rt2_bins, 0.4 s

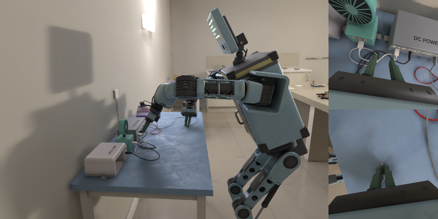R 403 -268 16, 17 56 -81, 96 -29 0, 10. L 642 59 98, 52 -1 -86, -1 -100 1, 34. Base. Camera 352 1270 519, 13 -96 -24, -99 -13 -4

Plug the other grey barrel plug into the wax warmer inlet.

0 130 125 147 128 128 118 255 128 128 128 128 128 128 176 128 128 128
